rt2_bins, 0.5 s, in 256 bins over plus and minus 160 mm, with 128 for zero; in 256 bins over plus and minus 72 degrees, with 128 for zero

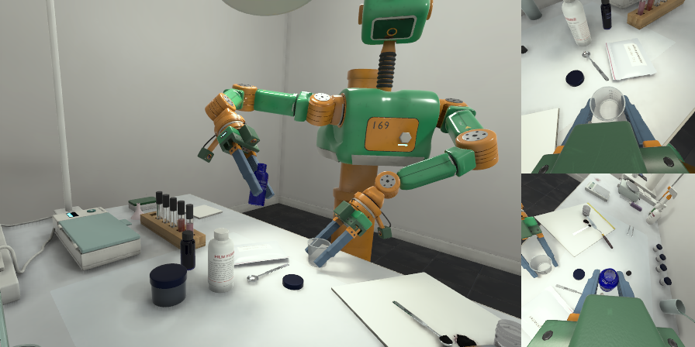R 376 -343 190, 62 43 -66, 75 -57 33, 30. L 289 -215 21, 13 -69 -71, -98 -18 -1, 49. Camera 899 -351 320, -98 1 -19, 0 100 4

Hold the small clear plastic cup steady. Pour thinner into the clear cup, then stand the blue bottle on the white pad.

0 122 174 104 103 120 167 168 128 128 128 128 128 128 104
